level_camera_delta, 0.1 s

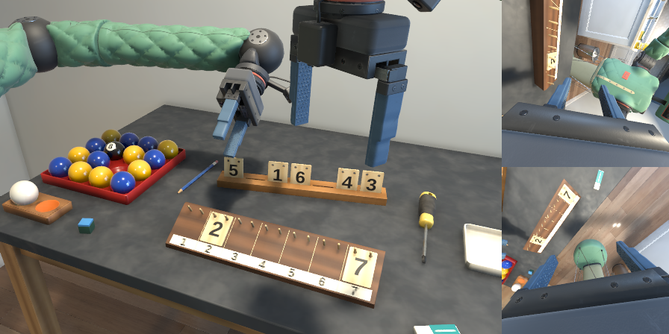R 90 173 400, 0 100 0, 52 0 -85, 110. L -43 303 650, -31 58 -75, -23 -82 -53, 52. Camera 1316, 0 48 88, 100 0 0

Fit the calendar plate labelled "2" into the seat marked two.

done
